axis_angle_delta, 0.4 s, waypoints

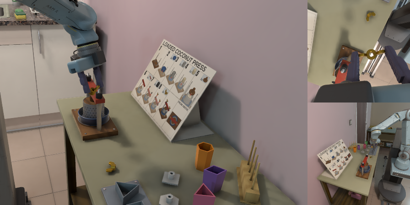R 158 -379 237, -32 -20 -93, -56 83 1, 46. Camera -684 -166 612, 81 -39 -44, -39 -92 8

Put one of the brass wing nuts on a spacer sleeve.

position: 7.7 -2.9 0.0; rotation: -0.58 0.73 0.36 21.7; gripper: 4.0
